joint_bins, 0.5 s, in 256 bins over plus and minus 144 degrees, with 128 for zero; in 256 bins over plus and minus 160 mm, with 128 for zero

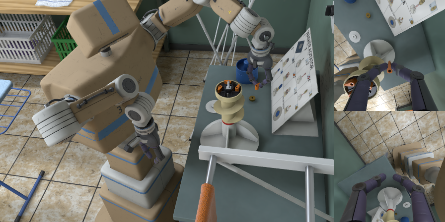R joints 144 28 -111 124 -68 41 21, 300 -201 347, 0 0 -100, -96 27 0, 14, tips 0 -15 146, 0 15 147. L joints 133 11 -140 69 -69 51 -49, 479 259 340, 0 1 -100, 99 -15 0, 4, tips 0 11 146, 0 -10 147. Torso joints 493. Base. Camera 814 -750 1325, -42 55 -72, 86 50 -13

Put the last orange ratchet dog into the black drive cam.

128 128 128 128 128 128 128 29 128 128 128 128 128 128 132 123 128 128 130 133 107 0 128 128 128 128 128 128 128 128 128 128
